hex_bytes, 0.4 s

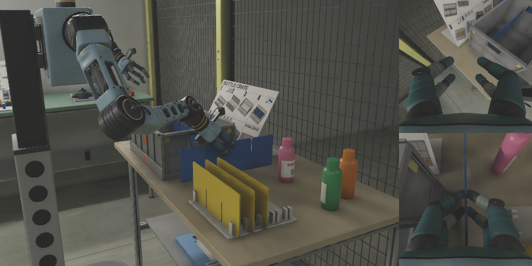R 90 422 1298, 64 71 31, 43 1 -90, 0, tips 19 -6 130, 19 7 131, -19 7 131, -19 -6 130. L -279 251 1856, 73 64 -25, -32 0 -95, 40, tips 19 28 131, 19 -28 131, -19 -28 131, -19 28 131. Base. Camera 525, -1 27 96, 100 2 0

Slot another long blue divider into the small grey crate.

AD37E551481D7FD7E4FFF800800800800800800800800800800800800800800800800800800A41800800800800800800800800800800800800800800800
